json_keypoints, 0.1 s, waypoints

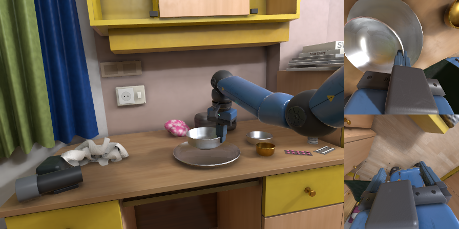R 584 19 758, 0 0 -100, 0 -100 0, 94. L 446 736 807, 15 10 -98, -11 -99 -12, 2. Camera -253 445 1073, 79 58 -21, 58 -81 -7
{"right": {"points": [584.3, 18.9, 877.6, 584.2, 75.8, 757.5, 584.3, -38.2, 757.6]}, "left": {"points": [428.5, 724.3, 924.7, 445.3, 725.4, 805.3, 447.7, 747.5, 808.0]}}

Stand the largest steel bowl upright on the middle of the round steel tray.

{"right": {"points": [584.3, 19.1, 878.0, 584.3, 76.1, 758.0, 584.3, -37.9, 758.0]}, "left": {"points": [430.5, 724.4, 907.8, 446.7, 726.9, 788.5, 448.9, 747.1, 791.0]}}
